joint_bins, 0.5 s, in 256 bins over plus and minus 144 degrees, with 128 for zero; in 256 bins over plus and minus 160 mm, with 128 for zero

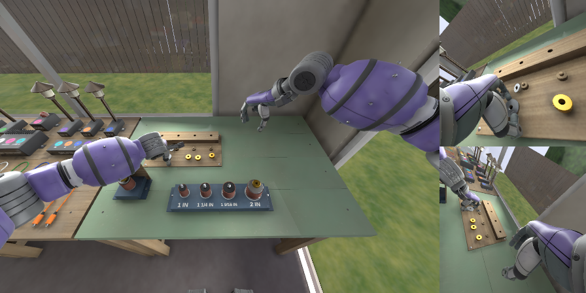R joints 98 47 -72 102 73 -62 14, 549 -115 204, 1 1 -100, 76 65 1, 48, tips 15 15 124, 24 78 125, 6 79 125, -10 40 66. L joints 75 46 -76 94 25 -70 84, 554 234 1, 0 0 -100, -91 -42 0, 20, tips 17 -23 106, 17 -70 107, 6 -45 63, -10 -42 56. Torso joints 462. Base. Head 0 48. Camera 151 0 527, 67 0 -74, 0 -100 0

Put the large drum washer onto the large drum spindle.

128 128 128 128 128 128 128 128 128 128 128 128 128 128 128 128 128 128 128 128 128 129 128 129 128 127 128 12 128 128 128 128 128 128 128 128 128 128 128 128 128 128 128 128 128 128
